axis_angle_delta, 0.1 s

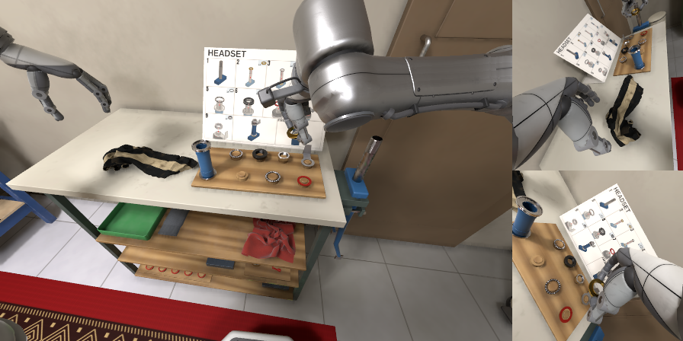R 530 -46 156, 12 -23 -96, 94 35 3, 23, tips 15 22 122, 18 74 123, 7 48 68, -11 46 60. L 554 481 177, 0 0 -100, -64 77 0, 81, tips 11 -2 134, 25 -100 136, 7 -100 135, -11 -100 131. Base. Head 5 42. Camera 137 9 390, 74 6 -67, 9 -100 0

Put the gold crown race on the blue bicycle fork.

right position: 0.5 -5.7 2.8; rotation: 0.23 0.20 -0.95 5.8; gripper: 0.7; thumb: 0.0 1.0 -0.2; index: 0.2 -0.9 -0.3; middle: 0.0 0.0 0.0; ring: 0.0 0.0 0.0
left position: 0.0 0.0 0.0; gripper: 8.1; thumb: 0.0 0.1 0.0; index: 0.0 0.0 0.0; middle: 0.0 0.0 0.0; ring: 0.0 0.0 0.0
base: 0.0 0.0 0.0
